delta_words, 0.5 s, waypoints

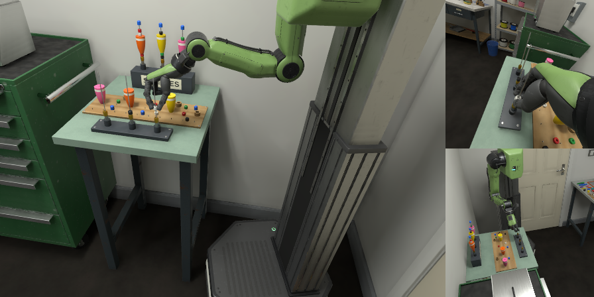R -179 447 819, -10 95 -31, -95 0 32, 7, tips 15 35 124, 24 57 126, 6 58 125, -10 41 61. Base. Camera 548, 4 59 81, 100 -7 0

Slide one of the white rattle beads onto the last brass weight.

R down 26 tipaway 0 open 4t500498500i500503500m500503500r500500501 B500500500
